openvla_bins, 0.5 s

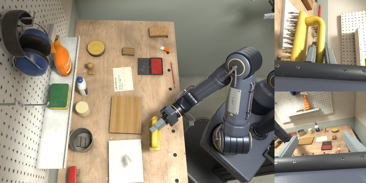R 548 -375 1050, -99 15 -4, -15 -84 52, 110. L 71 171 1040, -77 64 -7, -28 -44 -86, 18. Camera 1188, 4 -41 -91

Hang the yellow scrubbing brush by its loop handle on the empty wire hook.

128 128 128 128 128 128 255 57 93 73 96 128 145 0
